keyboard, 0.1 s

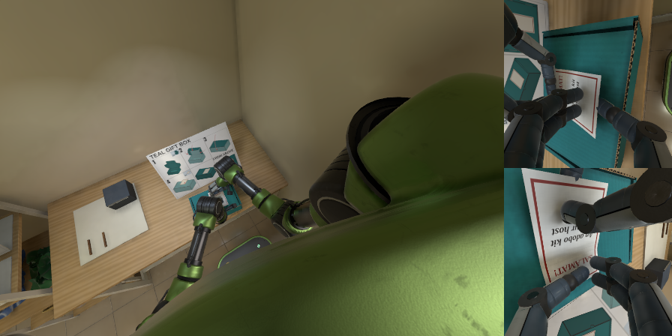R -197 893 321, -58 76 -28, -68 -65 -34, 1, tips 0 -7 144, 12 11 147, -12 11 147. L -156 885 250, -10 83 54, 35 54 -77, 13, tips 0 16 145, 12 -14 146, -12 -15 147. Base. Camera 1810, 0 89 46, 100 0 0

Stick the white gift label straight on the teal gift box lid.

R> z29 thumb 0 -1 0 L> d2 s4 z4
